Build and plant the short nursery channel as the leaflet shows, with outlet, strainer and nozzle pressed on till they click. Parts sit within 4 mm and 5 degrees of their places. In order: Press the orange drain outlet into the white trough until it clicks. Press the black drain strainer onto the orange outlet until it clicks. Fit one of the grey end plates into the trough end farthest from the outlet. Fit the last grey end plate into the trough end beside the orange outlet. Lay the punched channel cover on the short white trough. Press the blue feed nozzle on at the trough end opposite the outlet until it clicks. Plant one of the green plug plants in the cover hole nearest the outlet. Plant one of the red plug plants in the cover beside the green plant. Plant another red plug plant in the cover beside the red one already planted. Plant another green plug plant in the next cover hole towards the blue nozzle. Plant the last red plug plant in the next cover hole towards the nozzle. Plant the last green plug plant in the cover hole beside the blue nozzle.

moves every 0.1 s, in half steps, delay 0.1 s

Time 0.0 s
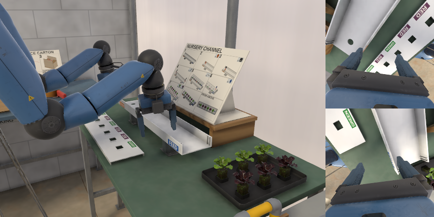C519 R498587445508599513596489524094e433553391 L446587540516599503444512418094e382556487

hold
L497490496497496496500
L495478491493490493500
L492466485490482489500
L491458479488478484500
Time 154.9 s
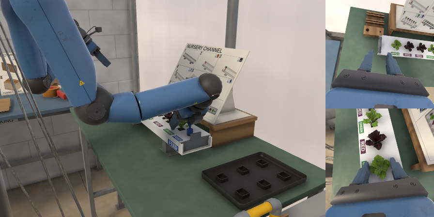C519 R517589463470574560589500545059e460549401 L436551567559577525539499408038e384553491

R500500500500500500516
hold
hold
hold
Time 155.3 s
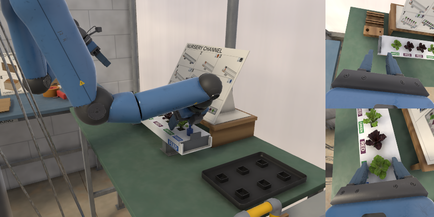C519 R517589463470574560589500545075e460549401 L436551567559577525539499408038e384553491

R500498500
R498482500
R498462500
R492448499500502500500
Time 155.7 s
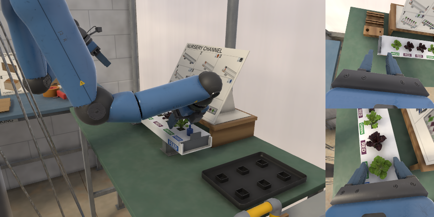C519 R517585464470574560589500545075e460549401 L436551567559577525539499408038e384553491

R484442498500504500500
R457450496498508498500
R428462492498514498500
R410472491498518500500
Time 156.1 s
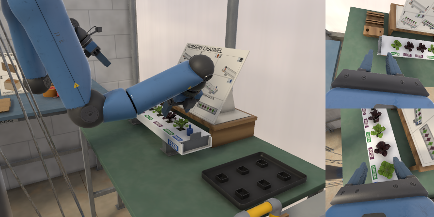C519 R508574463475575561592500538075e451551399 L437551567559577525539499408038e384553491

R402478492498518500500
R412484493498518500500
R426490493498514500500
R449494495498510500500
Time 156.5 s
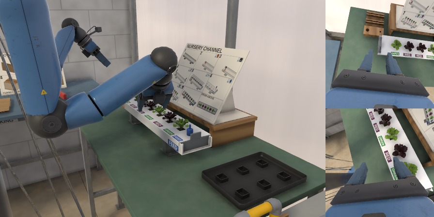C519 R489570461483577562597500526075e432553391 L436551567559577525539499408038e384553491

R469496496498506500500
R486498498
hold
hold
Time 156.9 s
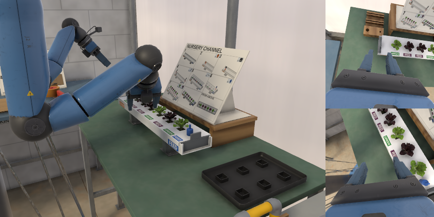C519 R484570461485577562597500523075e427553389 L436551567559577525539499408038e384553491

hold
hold
hold
hold
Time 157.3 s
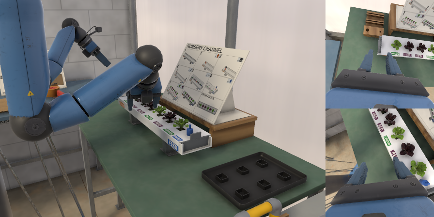C519 R484570461485577562597500523075e428553389 L436551567559577525539499408038e384553491

hold
hold
hold
hold
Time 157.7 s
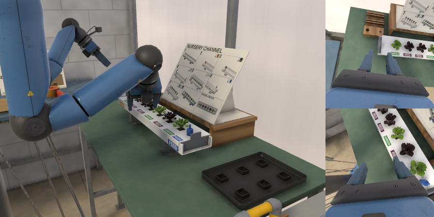C519 R484570461485577562597500523075e428553389 L436551567559577525539499408038e384553491

done
